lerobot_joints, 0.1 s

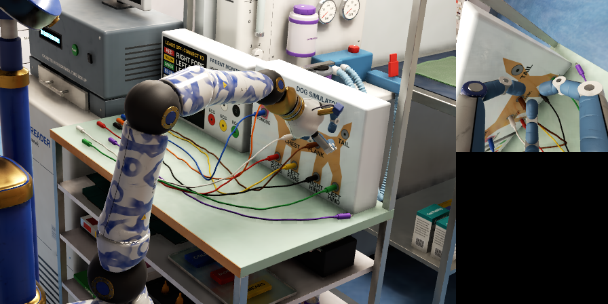R joints -120 -7 -108 101 -29 28 -153, 630 40 192, 79 0 -61, -61 -1 -79, 22, tips 0 -19 133, 17 10 132, -16 10 132. Torso joints 369. Base. Camera -536 -1068 842, 57 72 -40, 80 -60 5
{"j1.pos": -119.9, "j2.pos": -6.8, "j3.pos": -108.3, "j4.pos": 100.6, "j5.pos": -29.1, "j6.pos": 27.7, "j7.pos": -152.6, "grip.pos": 16, "thumb_x.pos": 0.0, "thumb_y.pos": -18.7, "thumb_z.pos": 132.6, "index_x.pos": 16.7, "index_y.pos": 9.9, "index_z.pos": 132.4, "middle_x.pos": -16.4, "middle_y.pos": 9.5, "middle_z.pos": 132.5, "t1.pos": 368.9, "forward.pos": 0.0, "left.pos": 0.0, "turn_left.pos": 0.0}

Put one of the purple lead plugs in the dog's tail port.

{"j1.pos": -119.6, "j2.pos": -6.5, "j3.pos": -108.2, "j4.pos": 100.5, "j5.pos": -28.8, "j6.pos": 28.5, "j7.pos": -152.6, "grip.pos": 16, "thumb_x.pos": 0.0, "thumb_y.pos": -18.8, "thumb_z.pos": 132.6, "index_x.pos": 16.1, "index_y.pos": 9.4, "index_z.pos": 132.3, "middle_x.pos": -16.1, "middle_y.pos": 9.3, "middle_z.pos": 132.6, "t1.pos": 368.9, "forward.pos": 0.1, "left.pos": 0.0, "turn_left.pos": 0.0}
